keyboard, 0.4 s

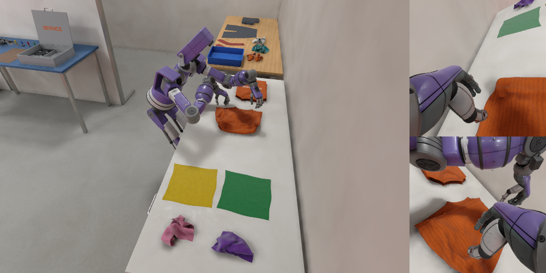R 144 993 1531, 0 100 0, 98 0 21, 39, tips 15 20 125, 21 73 126, 4 74 125, -13 75 122. L 387 984 1494, 0 100 0, -52 0 85, 40, tips 15 -19 124, 21 -74 125, 4 -74 125, -12 -75 122. Base. Camera 1956, 1 66 75, 100 -2 0

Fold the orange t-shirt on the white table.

R> f9 w37 q4 x4 thumb 0 1 -1 index 0 0 -1 middle 0 -2 0 ring 0 -1 0 L> d22 f12 w31 e3 x16 thumb 1 -7 -1 index 0 4 -1 middle 0 2 -1 ring 0 1 0
